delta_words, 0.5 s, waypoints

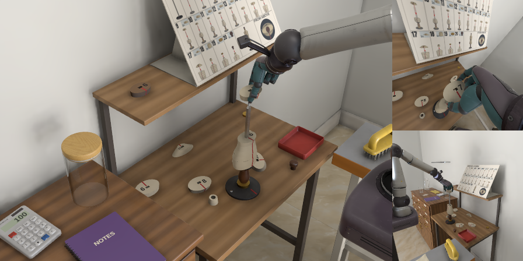R 148 709 1130, -31 95 3, 10 0 99, 38, tips 15 11 124, 15 82 125, 6 45 63, -10 42 56, -22 41 51. Base. Camera 1070, 0 60 80, 100 0 0

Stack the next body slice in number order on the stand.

R down 76 tipaway 0 close 15t501511499i501488499m500500500r500500500l501499501 B500500500
